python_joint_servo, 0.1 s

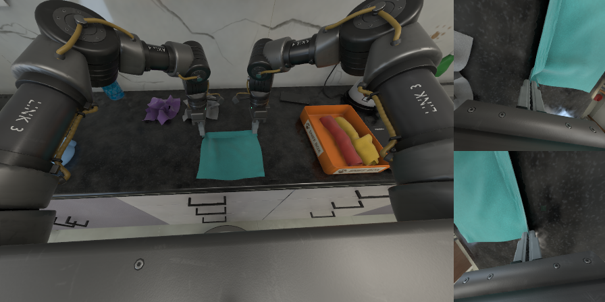R joints 105 9 -126 79 -64 33 69, 554 -147 30, -21 0 -98, 98 0 -21, 3. L joints 104 0 -125 72 -65 35 71, 555 77 30, -21 0 -98, -98 1 21, 2. Torso joints 688. Base. Head -3 56. Camera 121 -5 522, 56 -3 -83, -5 -100 0
right.servo_j([1.838, 0.158, -2.206, 1.372, -1.117, 0.572, 1.197])
right.gripper.move(0.003)
left.servo_j([1.812, 0.006, -2.176, 1.255, -1.128, 0.612, 1.241])
left.gripper.move(0.002)
torso.move(0.688)
base.move(0.000, 0.000, 0.000)
head.move(-0.054, 0.979)

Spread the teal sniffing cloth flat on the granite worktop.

right.servo_j([1.825, 0.138, -2.225, 1.312, -1.111, 0.582, 1.164])
right.gripper.move(0.005)
left.servo_j([1.801, -0.018, -2.201, 1.191, -1.123, 0.626, 1.207])
left.gripper.move(0.000)
